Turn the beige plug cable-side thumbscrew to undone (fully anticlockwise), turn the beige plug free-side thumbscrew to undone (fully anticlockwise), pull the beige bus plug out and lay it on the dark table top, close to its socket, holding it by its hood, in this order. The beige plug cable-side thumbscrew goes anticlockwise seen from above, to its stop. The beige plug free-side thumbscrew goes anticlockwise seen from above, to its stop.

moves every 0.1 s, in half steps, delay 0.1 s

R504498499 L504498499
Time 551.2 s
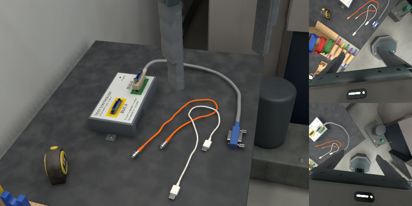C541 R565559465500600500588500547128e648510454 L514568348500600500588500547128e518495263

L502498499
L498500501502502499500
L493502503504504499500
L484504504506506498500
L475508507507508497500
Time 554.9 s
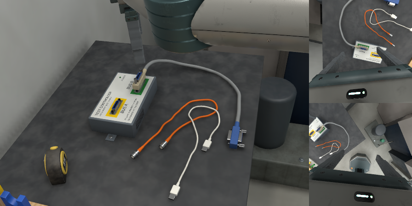C541 R565559465500600500588500547128e648509454 L478612439503600501507500400128e505548358

hold
L503494501
hold
hold
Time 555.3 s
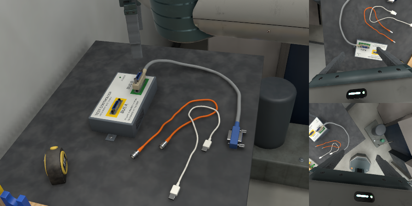C541 R565559465500600500588500547128e648509454 L477611441500600500502500400128e506546360

hold
hold
L506496498
L506494498
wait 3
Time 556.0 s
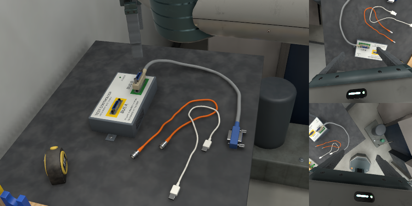C541 R565559465500600500588500547128e648509454 L478610441500600500502500400128e506546360

L503514497500500500462
L503532497500500500460
L502558495500500500460
L501574497500502500460
L501580497500502500460
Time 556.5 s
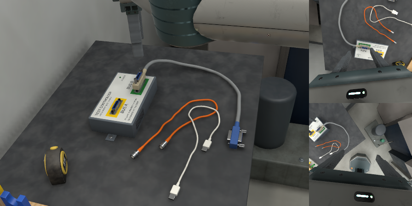C541 R565559465500600500588500547128e648509454 L478615441500600500502500400073e506548360

L502574499500500500470
L504556499
L504538499
L504520499
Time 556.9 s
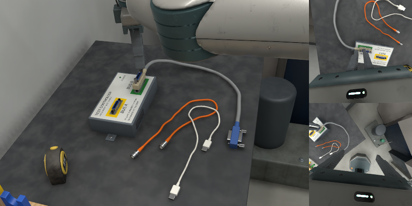C541 R565559465500600500588500547128e648509454 L477629441501600499502499400018e507555361

hold
hold
hold
L504496499501500502482
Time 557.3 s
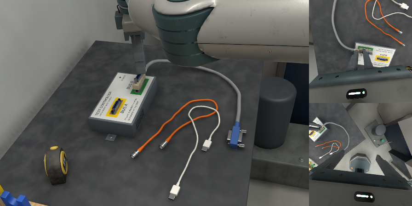C541 R565559465500600500588500547128e648509454 L477632441501600500502500400018e507557361

hold
hold
hold
hold
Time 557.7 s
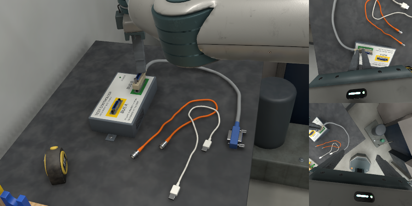C541 R565559465500600500588500547128e648509454 L477632441500600500502500400007e507557360

L503498497
L503498497500492500500
L503498497500454500500e505498509
L503498497500410500500
L503498497500378500500
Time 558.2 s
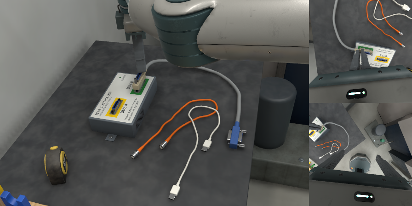C541 R565559465500600500588500547128e648509454 L477632441500600500510500400007e507556360

L503498497499364498500
L503498497499360498500
L502498495499360498500e507506512
L502498495498360501500
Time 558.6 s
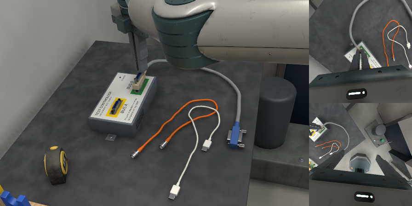C541 R565559465500600500588500547128e648509454 L477632441500600501575500434007e507557360

L504498494497360499500
L504498494497360499500e509504512
L504498494499360498500
L506498493499360498500
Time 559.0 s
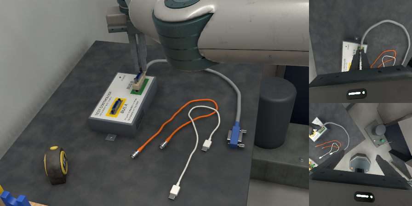C541 R565559465500600500588500547128e648509454 L477632441500600501599500512007e508558360

L506498493499358498500
L507498495499358498500e507506512
L507498495497360499500
L507498495499360498500
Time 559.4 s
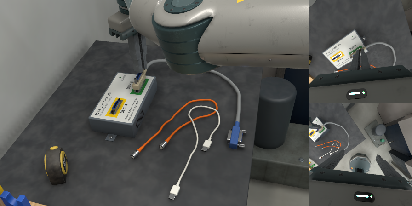C541 R565559465500600500588500547128e648509454 L477632441500600501558499582007e507559360

L507498495499360498500
L507498497499360498500
L507498497499360498500e509506514
L507498497499360498500e509504512
